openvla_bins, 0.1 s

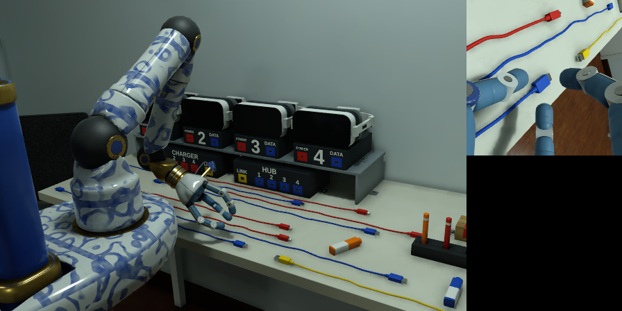R -19 156 1230, 78 61 -14, -11 -9 -99, 34, tips 0 -25 147, 22 12 147, -22 13 147. Base. Camera 612, -6 -94 -33

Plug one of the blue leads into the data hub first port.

127 133 126 128 129 128 61 128 128 128 128 128 128 128 128 128 128 128 128
